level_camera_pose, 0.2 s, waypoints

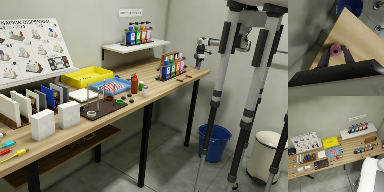R 512 565 2148, 0 100 0, 17 0 -99, 40. Base. Camera 581, 3 38 93, 100 -8 0
R628641787500600500517500401040 B500500500

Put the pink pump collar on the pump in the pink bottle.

R628641787500600500517500401000
